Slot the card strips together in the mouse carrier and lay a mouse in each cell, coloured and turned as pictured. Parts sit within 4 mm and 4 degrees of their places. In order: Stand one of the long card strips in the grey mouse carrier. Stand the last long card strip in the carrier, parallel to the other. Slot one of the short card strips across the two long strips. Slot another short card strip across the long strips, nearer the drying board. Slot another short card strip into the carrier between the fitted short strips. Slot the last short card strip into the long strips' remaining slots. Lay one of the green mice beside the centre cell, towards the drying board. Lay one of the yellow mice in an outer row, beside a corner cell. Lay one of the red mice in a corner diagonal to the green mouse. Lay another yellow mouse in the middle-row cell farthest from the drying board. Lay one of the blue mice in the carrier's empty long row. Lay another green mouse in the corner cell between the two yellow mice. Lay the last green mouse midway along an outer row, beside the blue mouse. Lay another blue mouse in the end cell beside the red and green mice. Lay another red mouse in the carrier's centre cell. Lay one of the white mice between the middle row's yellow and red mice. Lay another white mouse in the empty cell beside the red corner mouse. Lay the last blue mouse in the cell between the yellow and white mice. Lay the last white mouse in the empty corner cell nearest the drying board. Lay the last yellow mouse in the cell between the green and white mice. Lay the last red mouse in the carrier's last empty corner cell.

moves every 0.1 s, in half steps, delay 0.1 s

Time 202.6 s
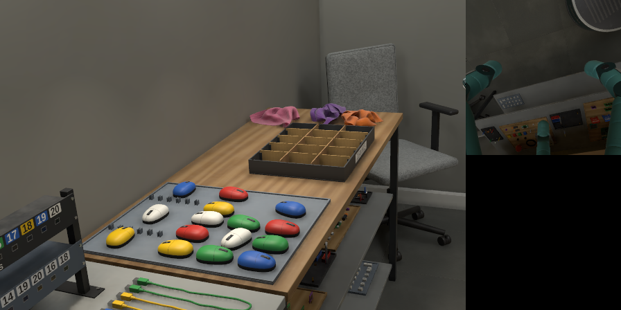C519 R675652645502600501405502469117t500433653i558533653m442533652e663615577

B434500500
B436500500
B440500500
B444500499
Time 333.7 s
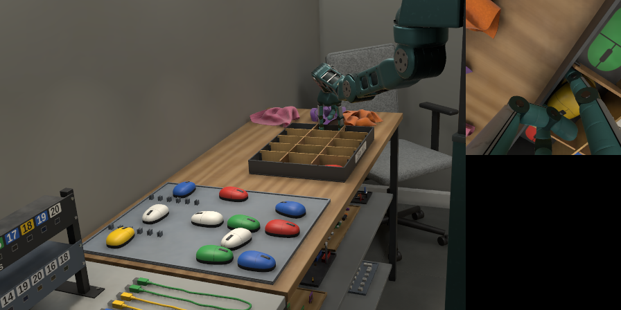C519 R584662800507598516460518410059t500529606i536521664m463521664e592607712

R499502498500504500500
R499500496500510500500
R499500496500512500500
R501500496500512500500
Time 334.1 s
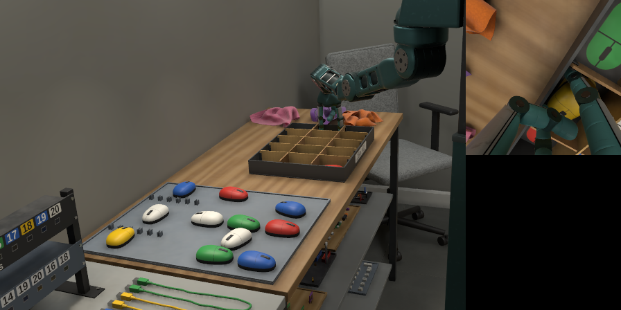C519 R584663800508598516456518412060t500530607i536521664m463521664e591606712

R501498496500510500500
R499498496500510500500
R501500496500512500500
R501500496500510500500
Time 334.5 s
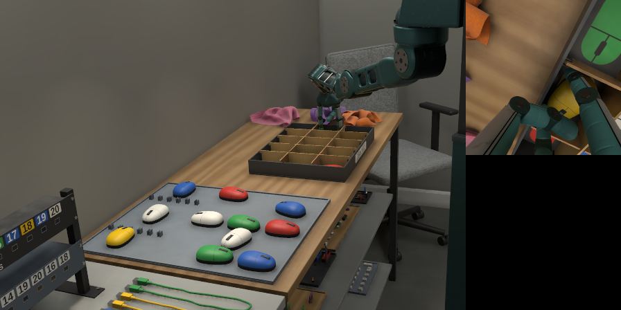C519 R584663799509598515448518416060t500530606i536521664m463521664e590604713

R499500496500502500500
R497498499499496498500
R497500499499492498500
R497500499500492500500
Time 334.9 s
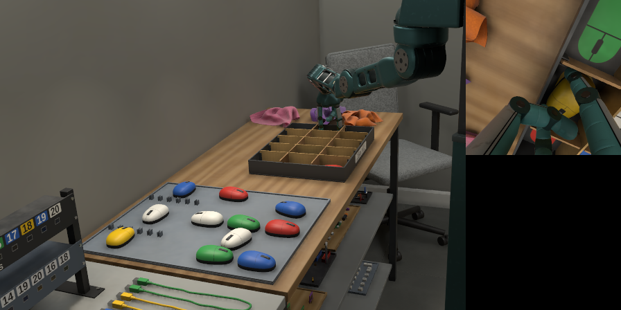C519 R583663799510598515448518417060t500530607i536521664m463521664e589604713

R499502498500492500500
R499500498500490500500
R497500499500490500500
R497500499500492500500
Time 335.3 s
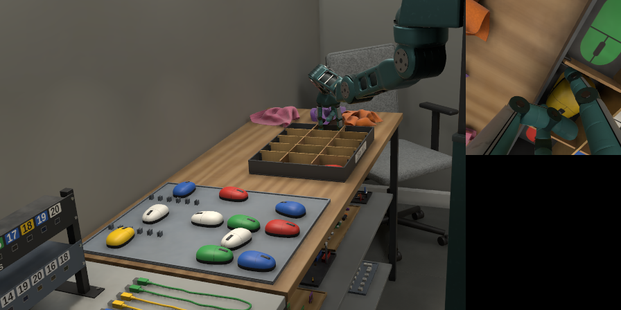C519 R583663798509598516454518413060t500530606i536521664m463521664e590608711

R497500499500492500500
R497502499500492500500
R497502499500492500500
R499500498500492500500
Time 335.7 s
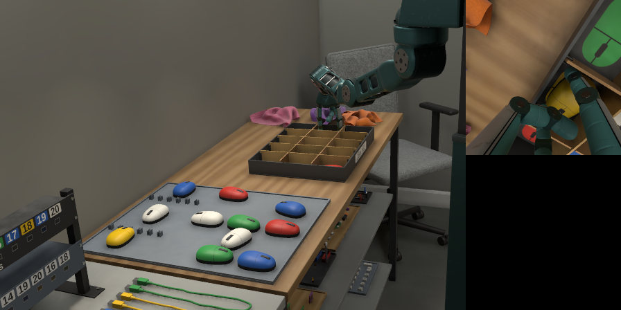C519 R582663798508598516459518411059t500530607i536521664m464521664e591610710

R499500498
hold
R501500502
hold
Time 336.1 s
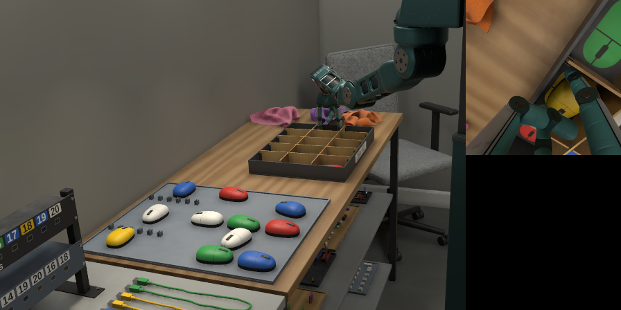C519 R582663798507598517462518409059t500530606i536521664m464521664e591612710

R503494501
R501488502
R500478500
R500470500
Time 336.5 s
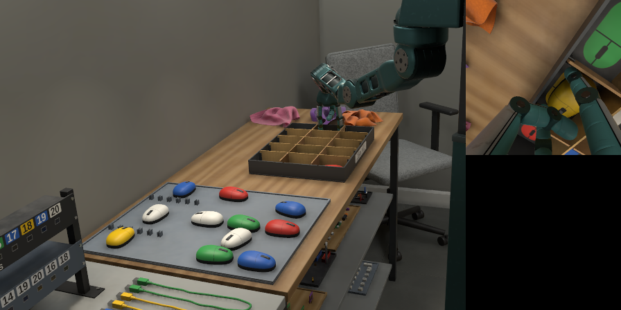C519 R582661798507598516461518409059t500530606i536521664m464521664e592611710

R500464500
R499466496498500501500
R491478478495502504500
R483492459491502505500
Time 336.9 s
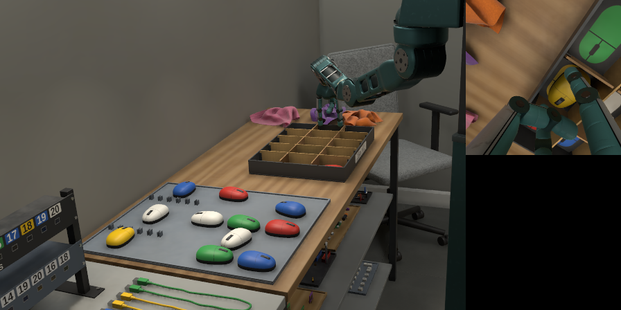C519 R582654798507599516461517409059t500530607i536521664m464521664e591610711

R479500448489502506500
R480500452489502506500
R488500470493502504500
R497500490
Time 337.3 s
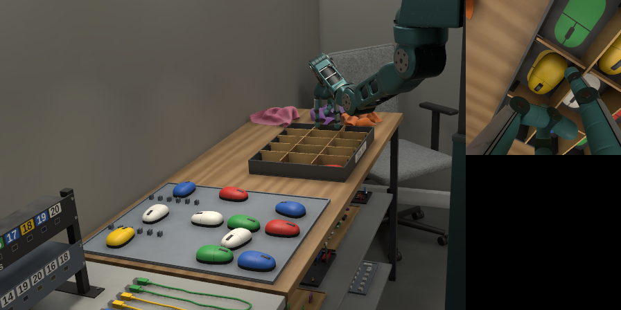C519 R578654787503600509459509409059t500530606i536521664m464521664e590616707

hold
hold
hold
hold
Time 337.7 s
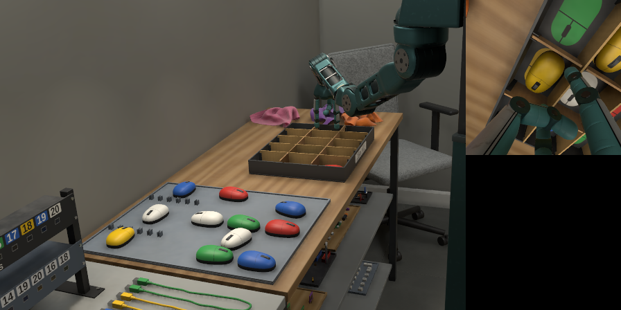C519 R578654787502600508459509409059t500530607i536521664m464521664e590617707

R496500501489500504500
R492500502481500506500
R494502502487500504500
R498508501
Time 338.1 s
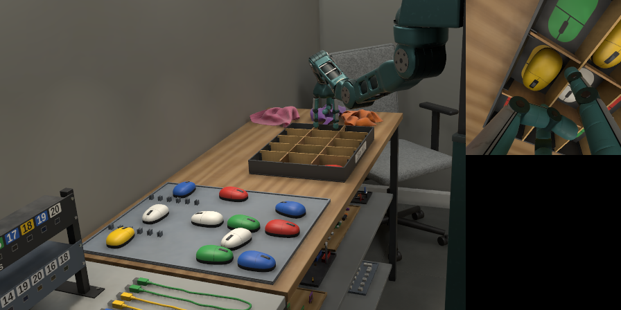C519 R577654787500600500459500409059t500530606i536521664m464521664e590611710

R500514500
R500520500
R500526500
R500526500
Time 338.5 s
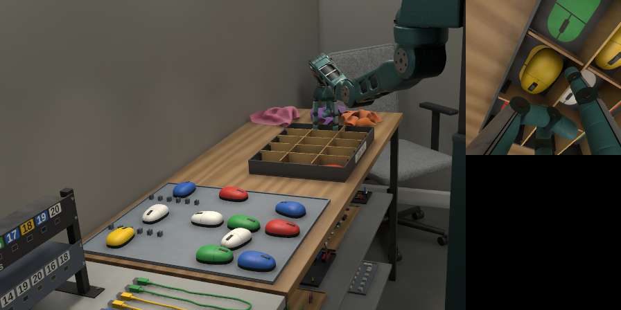C519 R577658787500600499459499409059t500530607i536521664m464521664e590611710

R500522500
R500518500
R500512500
R500506500
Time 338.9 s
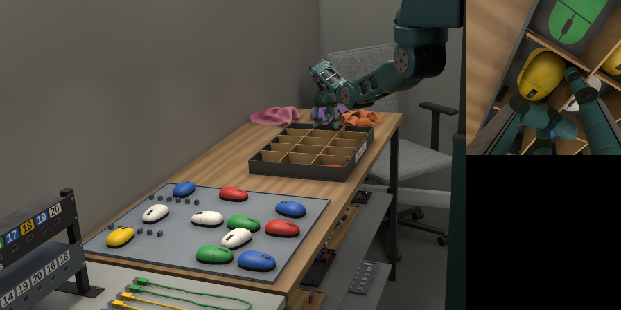C519 R577662787500600499459499409059t500530606i536521664m464521664e591612709

R502502499500506500500
R503500501500510500500
R503500503500512500500
R505500503500512500500
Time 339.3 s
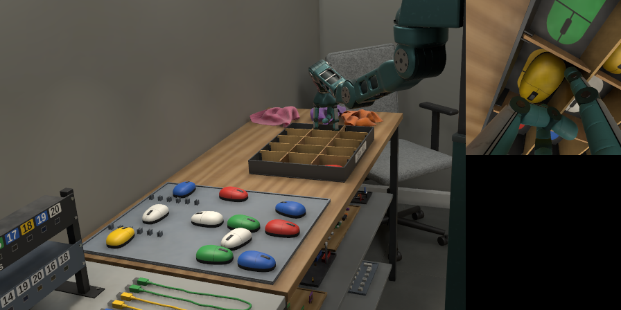C519 R577663787500600499454499411059t500530606i536521664m464521664e590611710

R505498503500514500500
R503498503500512500500
R503500501500504500500
R501500502500496500500
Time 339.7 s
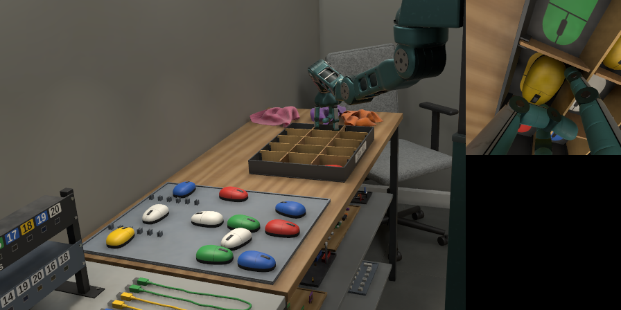C519 R578663788499600499447499415059t500530607i536521664m464521664e590608711

R501500504500492500500
R503500503500492500500
R503500501500492500500
R503500501500492500500
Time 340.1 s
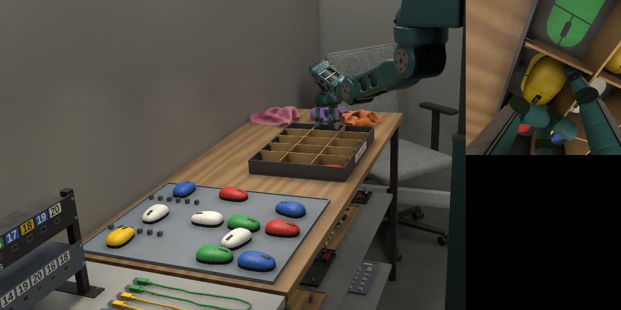C519 R578663788499600499451499413059t500530606i536521664m464521664e591609711

R503500503500492500500
R503500503500494500500
R501500502500496500500
R500500500
